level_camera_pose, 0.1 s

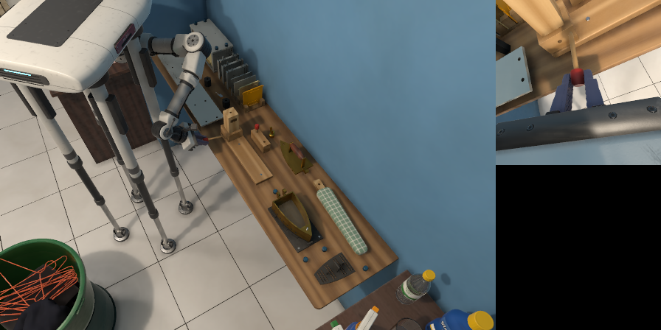R -187 1199 998, 63 69 36, 34 16 -92, 19. Base. Camera 1272, 0 81 59, 100 0 0
R453800499563569536534516408019 B500500500

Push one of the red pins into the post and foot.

R451803502564567537546505411000
